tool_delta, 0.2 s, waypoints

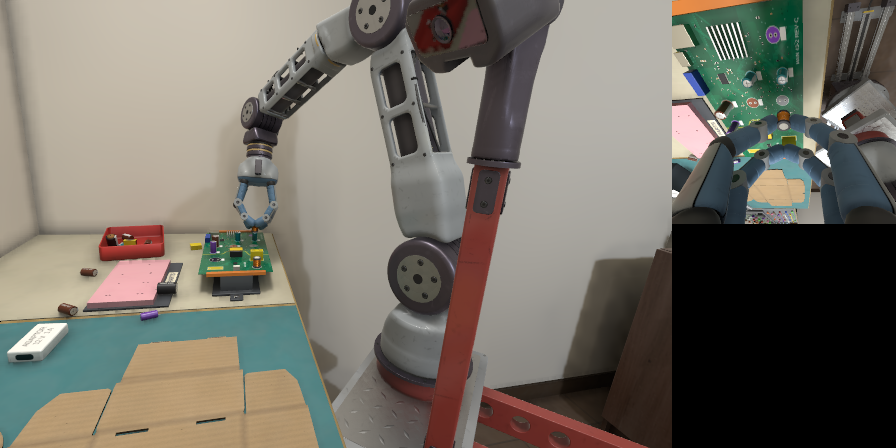R -168 228 796, 3 93 -37, 98 4 18, 9, tips 18 -13 147, 18 13 147, -18 5 144, -18 -6 143. Base. Camera 1129, 2 26 96, 100 -8 0

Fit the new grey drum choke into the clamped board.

R500499509498498505491t500518492i500473487m500484491r500516492 B500500500
